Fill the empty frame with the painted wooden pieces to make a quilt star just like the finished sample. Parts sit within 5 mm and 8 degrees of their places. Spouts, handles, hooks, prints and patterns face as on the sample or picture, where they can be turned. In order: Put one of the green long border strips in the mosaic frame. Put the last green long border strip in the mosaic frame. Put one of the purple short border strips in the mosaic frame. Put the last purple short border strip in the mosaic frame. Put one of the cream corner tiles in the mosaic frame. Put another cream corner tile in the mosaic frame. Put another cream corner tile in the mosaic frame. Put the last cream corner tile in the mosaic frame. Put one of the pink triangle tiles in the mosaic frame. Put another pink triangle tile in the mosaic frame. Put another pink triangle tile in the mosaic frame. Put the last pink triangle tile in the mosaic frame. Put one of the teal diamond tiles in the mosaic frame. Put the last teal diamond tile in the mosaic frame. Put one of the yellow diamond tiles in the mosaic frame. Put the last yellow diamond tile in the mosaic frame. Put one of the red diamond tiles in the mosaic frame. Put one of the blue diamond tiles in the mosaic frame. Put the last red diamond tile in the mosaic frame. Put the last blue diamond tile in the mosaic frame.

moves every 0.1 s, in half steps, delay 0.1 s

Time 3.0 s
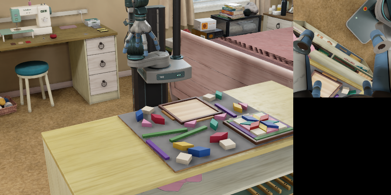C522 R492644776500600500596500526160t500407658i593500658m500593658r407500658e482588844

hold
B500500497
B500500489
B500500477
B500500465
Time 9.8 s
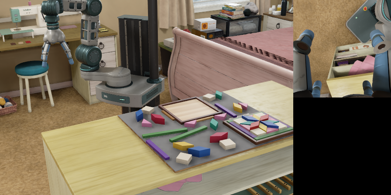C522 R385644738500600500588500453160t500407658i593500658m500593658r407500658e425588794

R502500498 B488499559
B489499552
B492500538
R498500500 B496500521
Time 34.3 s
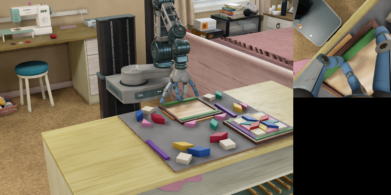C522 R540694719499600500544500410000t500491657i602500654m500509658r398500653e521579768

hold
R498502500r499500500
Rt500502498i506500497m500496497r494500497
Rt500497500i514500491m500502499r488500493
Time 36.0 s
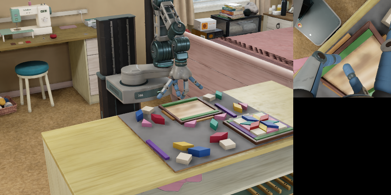C522 R541688718500600500548500412013t500484657i624500638m500516658r376500638e520579771

R585500461500430500500
R596500452500422500500
R600502451500418498500
R600500453500416498500
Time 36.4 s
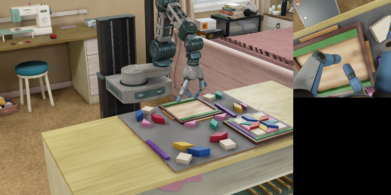C522 R557687710499600500583501444013t500484657i624500638m500516658r376500638e527580761

R600500453500416498500
R600500451500418498500
R594500454500422498500
R585502461500430498500
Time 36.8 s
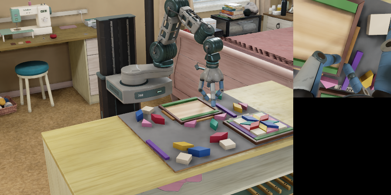C522 R579687701499600500600501502013t500484657i624500638m500516658r376500638e539585747

R560508471500450498500
R537516481498470498500
R515516491498486498500
R504512498
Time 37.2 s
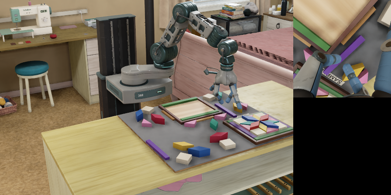C522 R592689695499600501592500539013t500484657i624500638m500516658r376500638e547590739

R500508500
hold
hold
hold
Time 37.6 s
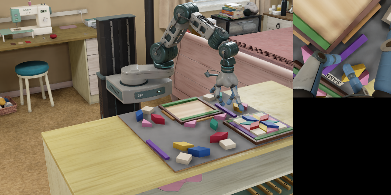C522 R593691694500600500591500541013t500484657i624500638m500516658r376500638e548590738

R498502500
R498508500500502500500
R500516500
R500524500
R500520500
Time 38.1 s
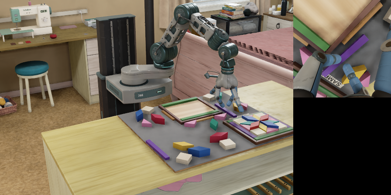C522 R593693694500600500592500540013t500484657i624500638m500516658r376500638e548591738

R500514500
hold
hold
hold
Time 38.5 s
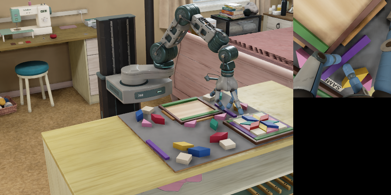C522 R593696694500600500592500540013t500484657i624500638m500516658r376500638e550592737

R498500500t500505500m500495500
hold
Rt500505500m500494500
Rt500505500m500494500
Rt500505500m500494500
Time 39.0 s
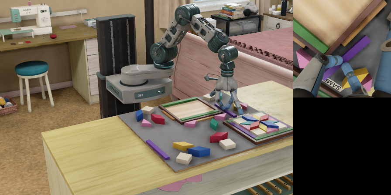C522 R593696694500600500592500540002t500489657i624500638m500511658r376500638e549592737

Rt500501500m500498499
Rt500503498i499500501m500494496r501500501
Rt500506496i496500504m500490493r504500504
Rt500508495i493500506m500487492r507500506
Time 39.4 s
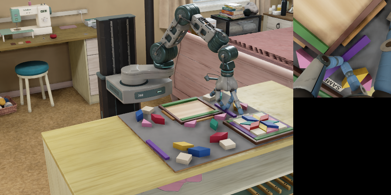C522 R593696694500600500591500540000t500491658i624500638m500509658r376500639e549592737

Ri493500506r507500506
Ri493500505r507500505
R500498500t500507496i493500505r507500505
R500492500i493500505m500489494r507500505
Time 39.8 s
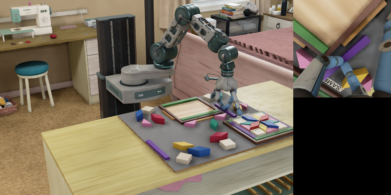C522 R593696694500600500592500540000t500491657i616500645m500509658r385500646e549592737

R500480500t500506497i493500505r507500505
R500460500i493500505m500490495r507500505
R496446502t500505497i493500504r507500504
R485452509i495500503m500491495r503500502
